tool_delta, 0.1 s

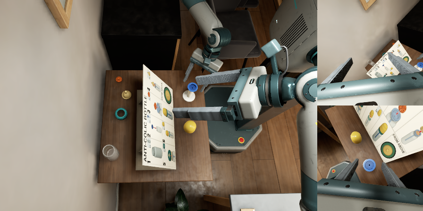R 203 913 453, -21 93 -31, -82 0 57, 83. L 99 492 212, -75 63 20, 50 35 79, 128. Base. Camera 1068, 3 94 35, 100 -4 0

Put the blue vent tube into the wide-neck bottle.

R491500521500500500485 L500500500500500500500
